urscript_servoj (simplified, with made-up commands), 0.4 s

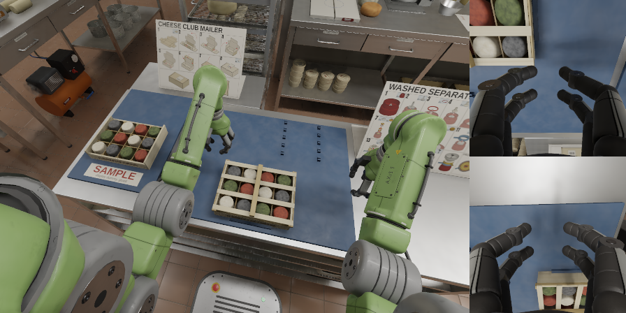R joints 15 -18 86 46 119 149 -75, 481 -301 128, 0 0 -100, -100 0 0, 41, tips 19 -29 146, 18 29 147, -18 29 147, -18 -29 147. L joints -4 -8 82 41 64 -153 -24, 521 165 146, -1 0 -100, 3 100 0, 28, tips 18 22 146, 18 -22 147, -18 -22 147, -18 22 147. Torso joints 759. Base. Head 12 56. Camera 103 15 734, 55 12 -83, 21 -98 0
right: servoj([0.2554, -0.3214, 1.4927, 0.8042, 2.0848, 2.5935, -1.3087])
right: rq_move(172)
right: set_thumb([0.019, -0.029, 0.146])
right: set_index([0.018, 0.029, 0.147])
right: set_middle([-0.018, 0.029, 0.147])
right: set_ring([-0.018, -0.029, 0.147])
left: servoj([-0.0722, -0.1407, 1.4235, 0.7109, 1.1195, -2.6633, -0.4124])
left: rq_move(199)
left: set_thumb([0.018, 0.022, 0.146])
left: set_index([0.018, -0.022, 0.147])
left: set_middle([-0.018, -0.022, 0.147])
left: set_ring([-0.018, 0.022, 0.147])
set_torso([0.759])
set_base([0.000, 0.000, 0.0000])
set_head([0.2084, 0.9774])

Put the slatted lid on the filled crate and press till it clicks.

right: servoj([0.2549, -0.3205, 1.4933, 0.8020, 2.0842, 2.5941, -1.3090])
right: rq_move(171)
right: set_index([0.018, 0.029, 0.146])
left: servoj([-0.0693, -0.1368, 1.4139, 0.7152, 1.0958, -2.6427, -0.4347])
left: rq_move(200)
set_base([0.000, 0.000, 0.0001])
set_head([0.2107, 0.9767])
